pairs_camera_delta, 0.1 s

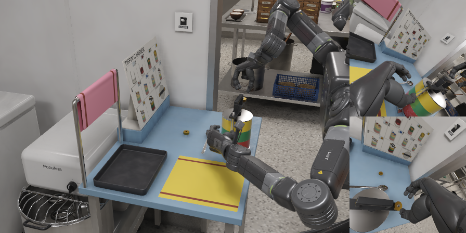R 278 -116 1523, 0 89 45, -68 -33 66, 34, tips 15 22 124, 24 71 125, 6 71 125, -10 41 66, -21 39 59. L 184 54 1389, 40 -22 89, 91 21 -36, 40, tips 15 -19 124, 23 -74 125, 6 -75 126, -10 -41 66, -22 -39 60. Base. Camera 1642, 0 -89 -45

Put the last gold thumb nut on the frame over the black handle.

R: position x=+3 y=-11 z=+8 rotation rx=-2.8 ry=-3.7 rz=+0.6 grip=+1 thumb thumb_x=+0 thumb_y=+0 thumb_z=+0 index index_x=+0 index_y=+0 index_z=+0 middle middle_x=+0 middle_y=+1 middle_z=+0 ring ring_x=+0 ring_y=+0 ring_z=+0 little little_x=+0 little_y=+0 little_z=+0 | L: position x=-14 y=-3 z=-3 rotation rx=-6.0 ry=+0.0 rz=+5.6 grip=+1 thumb thumb_x=+0 thumb_y=+0 thumb_z=+0 index index_x=+0 index_y=+0 index_z=+0 middle middle_x=+0 middle_y=+0 middle_z=+0 ring ring_x=+0 ring_y=+0 ring_z=+0 little little_x=+0 little_y=+0 little_z=+0 | base forward=+0 left=+0 turn_left=+0.0
